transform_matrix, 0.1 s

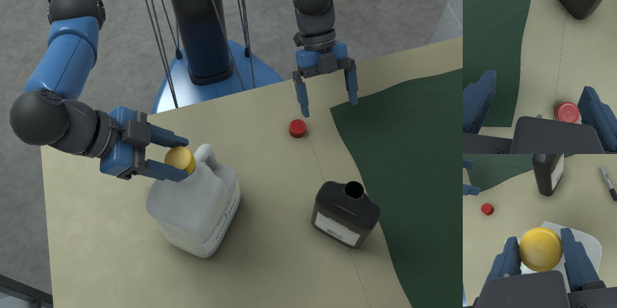R 684 -128 298, 15 70 -70, 98 -21 0, 46. L 552 191 108, 67 0 -74, 0 -100 0, 94. Camera 1040 -67 1006, -43 3 -90, 24 97 -8
right matrix: 0.144 0.978 0.148 0.684 0.687 -0.207 0.697 -0.128 0.712 0.002 -0.702 0.298; gripper: 0.046
left matrix: 0.743 0.002 0.670 0.552 0.002 -1.000 0.002 0.191 0.670 0.000 -0.743 0.108; gripper: 0.094

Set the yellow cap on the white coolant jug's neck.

right matrix: 0.140 0.978 0.153 0.684 0.654 -0.207 0.728 -0.129 0.744 -0.002 -0.669 0.293; gripper: 0.036
